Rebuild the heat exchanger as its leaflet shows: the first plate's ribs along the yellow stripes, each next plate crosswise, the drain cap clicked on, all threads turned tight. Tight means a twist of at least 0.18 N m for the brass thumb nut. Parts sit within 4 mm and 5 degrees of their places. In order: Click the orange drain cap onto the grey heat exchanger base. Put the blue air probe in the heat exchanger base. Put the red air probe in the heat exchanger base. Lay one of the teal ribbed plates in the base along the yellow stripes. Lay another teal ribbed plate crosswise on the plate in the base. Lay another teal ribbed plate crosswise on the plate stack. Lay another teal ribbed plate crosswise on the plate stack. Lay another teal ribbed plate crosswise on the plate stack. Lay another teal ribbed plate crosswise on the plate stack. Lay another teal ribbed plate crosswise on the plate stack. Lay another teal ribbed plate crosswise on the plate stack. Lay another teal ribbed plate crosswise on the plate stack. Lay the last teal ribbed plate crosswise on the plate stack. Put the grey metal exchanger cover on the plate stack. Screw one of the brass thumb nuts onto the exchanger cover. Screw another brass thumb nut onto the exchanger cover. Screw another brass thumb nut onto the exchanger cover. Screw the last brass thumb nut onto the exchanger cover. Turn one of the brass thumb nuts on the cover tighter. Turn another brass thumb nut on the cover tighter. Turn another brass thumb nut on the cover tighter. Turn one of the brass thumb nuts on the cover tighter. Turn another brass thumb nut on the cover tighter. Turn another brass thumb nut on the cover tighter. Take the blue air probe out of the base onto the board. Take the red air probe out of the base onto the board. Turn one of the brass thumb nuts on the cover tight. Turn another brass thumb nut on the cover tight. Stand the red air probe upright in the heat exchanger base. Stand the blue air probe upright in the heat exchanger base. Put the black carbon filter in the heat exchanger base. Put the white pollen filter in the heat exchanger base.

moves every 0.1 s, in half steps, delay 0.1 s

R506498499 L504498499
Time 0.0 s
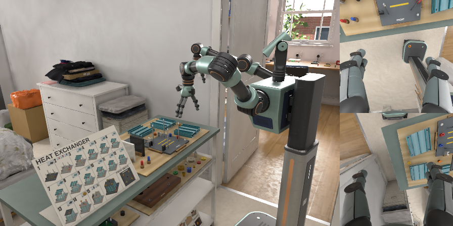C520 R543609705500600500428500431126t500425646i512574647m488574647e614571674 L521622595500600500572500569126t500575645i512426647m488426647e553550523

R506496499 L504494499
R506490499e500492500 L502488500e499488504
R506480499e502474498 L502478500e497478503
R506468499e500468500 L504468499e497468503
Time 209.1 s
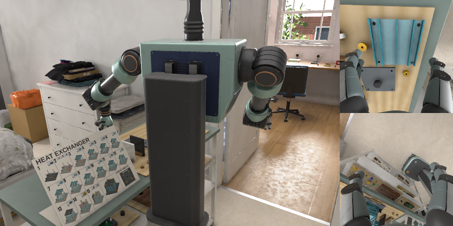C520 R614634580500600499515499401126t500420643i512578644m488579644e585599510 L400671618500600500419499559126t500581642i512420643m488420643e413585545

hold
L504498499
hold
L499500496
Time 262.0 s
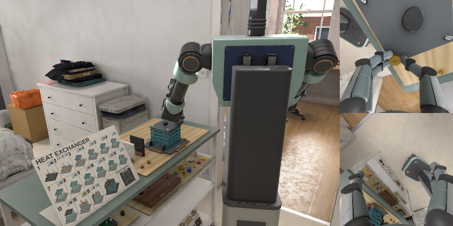C520 R639634631500600499543499410126t500420643i512578644m488579644e632599555 L507651633500600500464500593017t500516645i512484645m488481647e499608555

L500498498500526500500t500496499i500501500m500503499
hold
L501498496
Lt500497499m500502499
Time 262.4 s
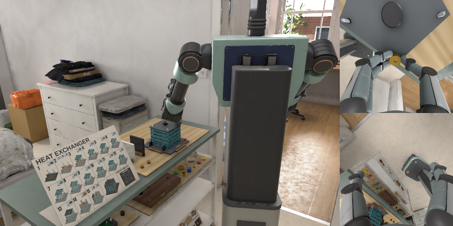C520 R639634631500600499543499410126t500420643i512578644m488579644e632599555 L507651633500600500494500600017t500517645i512484646m488481647e499608555

L503494497t500499500i500501500m500501500
L505492495500492500500t500501500i500499500m500499500
L505492495500454500500t500502500i500498500m500498500
L503494497500412500500t500503500i500496500m500496500
L501496496500390500500t500504499i500495500m500495500
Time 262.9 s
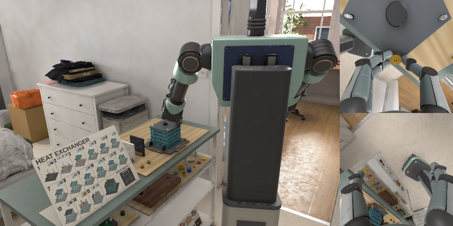C520 R639634631500600499543499410126t500420643i512578644m488579644e632599555 L507651633500600500480500598020t500519646i512483646m488480647e500608555

L499496496500388500500t500506499i500494500
L499498496500390500500t500504500m500498500
L498498498500390500500
L498498498500388500500
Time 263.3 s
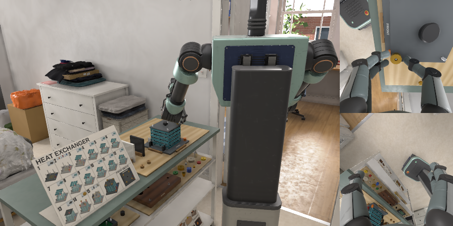C520 R639634631500600499543499410126t500420643i512578644m488579644e632599555 L507650632500600500414500551031t500524645i512477646m488476647e499608554

L501498496500388500500i500499501m500501500
L501498494500390500500
L503496495500388500500
L503496497500386500500
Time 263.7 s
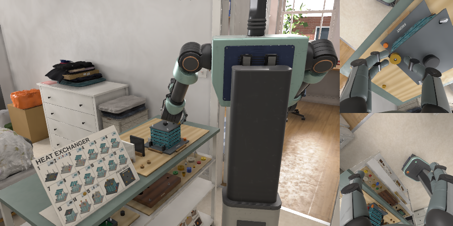C520 R639634631500600499543499410126t500420643i512578644m488579644e632599555 L507651632500600500404500472032t500525646i512476647m488476647e499608554

L503498497500388500500
L501498496500390500500
L503498497500388500500
L503498497500388500500
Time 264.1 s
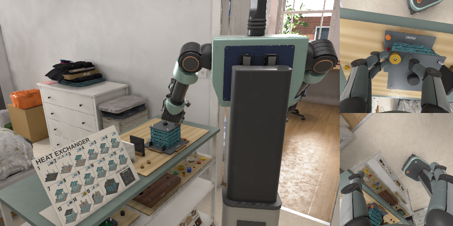C520 R639634631500600499543499410126t500420643i512578644m488579644e632599555 L507650632500600500457500410032t500525646i512476647m488476647e499608554

L502498498500390500500
L502498498500390500500
L502496498500390500500
L502496498500386500500
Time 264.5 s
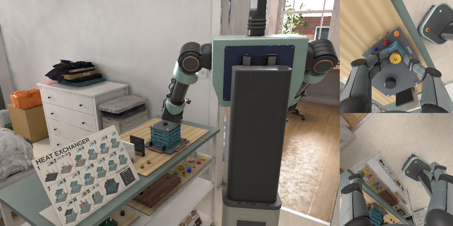C520 R639634631500600499543499410126t500420643i512578644m488579644e632599555 L508651632500600500538500407032t500525646i512476647m488476647e500608554

L502498498502390500500
L502498498502388500500
L502498498500388500500
L502498500500388500500
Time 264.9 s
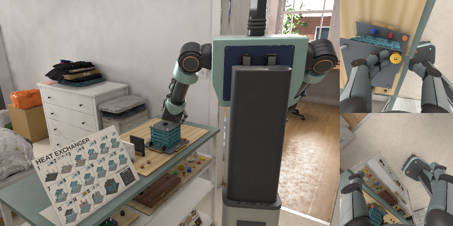C520 R639634631500600499543499410126t500420643i512578644m488579644e632599555 L508651632500600500594500467032t500525646i512476647m488476647e500608554

L500498500500390500500
L500498498500388500500
L500498498500388500500
L500498498502390500500
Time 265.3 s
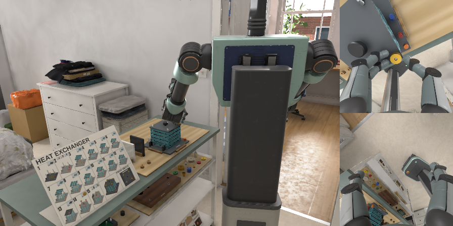C520 R639634631500600499543499410126t500420643i512578644m488579644e632599555 L508651632500600500588500548032t500525646i512476647m488476647e500608555

L500500498502396500500
L500500498500434500500
hold
L500498498500496500500
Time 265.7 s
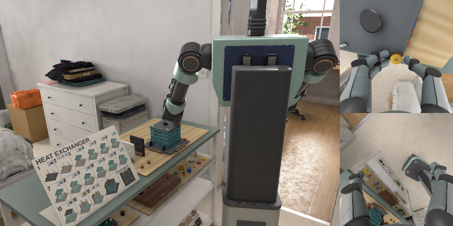C520 R639634631500600499543499410126t500420643i512578644m488579644e632599555 L508651632500600500537500593032t500525646i512476647m488476647e500608554

hold
hold
Lt500495500i500505500m500505500
Lt500494500i500511500m500506500
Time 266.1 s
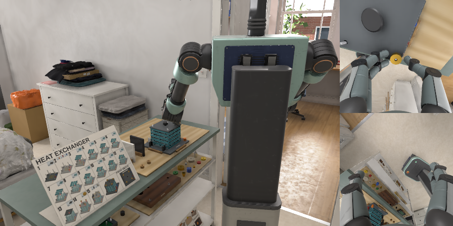C520 R639634631500600499543499410126t500420643i512578644m488579644e632599555 L508651633500600500535500594032t500525646i512476647m488476647e500608554

L502496498t500494500i500506500m500506500
Lt500494500i500506500m500506500
L502498498t500499499i500502499m500502499
Lt500495498i500506498m500504498
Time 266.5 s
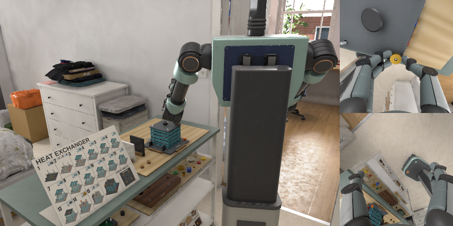C520 R639634631500600499543499410126t500420643i512578644m488579644e632599555 L508651633500600500535500594019t500519646i512482647m488483647e500608555

Lt500492496i500509496m500506497
Lt500490496m500507497
Lt500490496i500510497m500507498
hold
L503496497500508500500t500490496
L503496497500546500500
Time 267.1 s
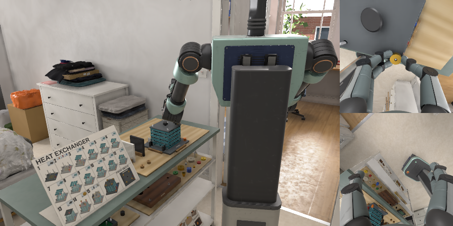C520 R639634631500600499543499410126t500420643i512578644m488579644e632599555 L508651633500600500536500593016t500517645i512484647m488485646e500608555

L503496497500588500500
L503496497502606500500
L503496495502612500500
L503496495500614500500
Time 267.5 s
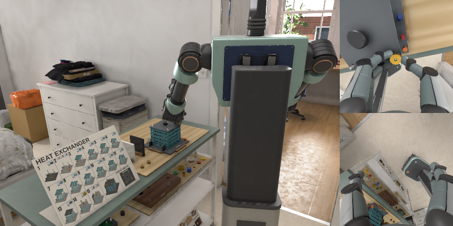C520 R639634631500600499543499410126t500420643i512578644m488579644e632599555 L508651633500600500585500553015t500517645i512484647m488485646e500608554

L503498497500610500500t500489496i500510496
L503496495500612500500t500488496i500511496m500508497
L501496494500610500500t500491497i500509497m500507498
L501498496500612500500
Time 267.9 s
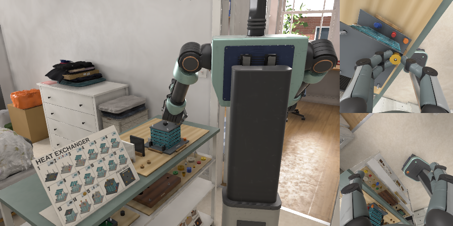C520 R639634631500600499543499410126t500420643i512578644m488579644e632599555 L508651632500600500596500473015t500517645i512484647m488485646e500608554

L501496496500612500500m500506498
L501496496500610500500
L501498496500612500500
L501498496500612500500
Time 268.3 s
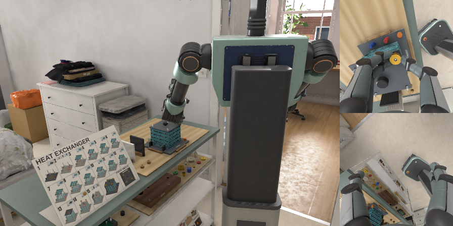C520 R639634631500600499543499410126t500420643i512578644m488579644e632599555 L508651632500600500545500411015t500517645i512484647m488485646e500608554

L501498496500612500500
L501498496500610500500
L500498498500610500500m500507497
L500498498500610500500t500489496i500511496m500508497
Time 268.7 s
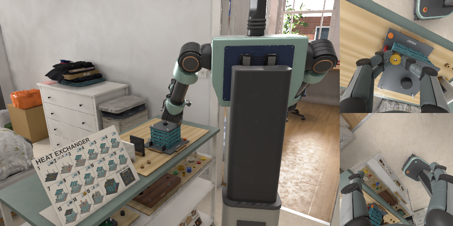C520 R639634631500600499543499410126t500420643i512578644m488579644e632599555 L507651632500600500464500407015t500517645i512484647m488485646e500608554

L500496498500612500500t500488495m500509497
L500496498500614500500t500489496i500510496m500508497
L500498498502612500500t500488495i500511496m500509497
L502498498502610500500t500489495i500510496m500508497
